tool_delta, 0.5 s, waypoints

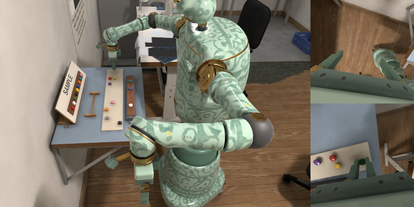R -227 823 1335, 0 100 0, -9 0 100, 19. L -16 656 422, 0 100 0, -12 0 99, 110. Base. Camera 1712, 2 64 77, 100 -3 0

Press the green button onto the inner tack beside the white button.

R473398474500500500481 L500500500 B500500500
